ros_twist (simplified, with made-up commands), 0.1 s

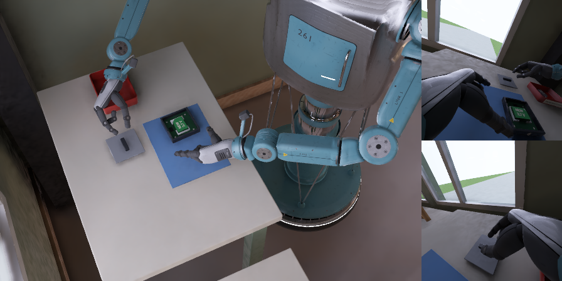R 558 -372 64, 27 72 -64, 94 -35 0, 12, tips 15 27 124, 16 66 126, 6 43 74. L 471 -177 48, -20 -86 -47, -98 22 3, 72, tips 16 12 123, 16 -106 124, 6 -44 74. Base. Camera 1101 369 1340, -43 -33 -84, -58 81 -2

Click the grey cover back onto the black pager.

right_twist: {linear: {x: 0.010, y: -0.009, z: -0.067}, angular: {x: 0.01, y: -0.01, z: -0.20}}
right_gripper: {position: 0.012}
right_thumb: {thumb_x: 0.000, thumb_y: 0.000, thumb_z: 0.000}
right_index: {index_x: 0.000, index_y: 0.000, index_z: 0.000}
right_middle: {middle_x: 0.000, middle_y: 0.000, middle_z: 0.000}
left_twist: {linear: {x: 0.000, y: 0.000, z: 0.000}, angular: {x: 0.00, y: 0.00, z: 0.00}}
left_gripper: {position: 0.072}
left_thumb: {thumb_x: 0.000, thumb_y: 0.000, thumb_z: 0.000}
left_index: {index_x: 0.000, index_y: 0.000, index_z: 0.000}
left_middle: {middle_x: 0.000, middle_y: 0.000, middle_z: 0.000}
cmd_vel: {linear: {x: 0.000, y: 0.000}, angular: {z: 0.00}}
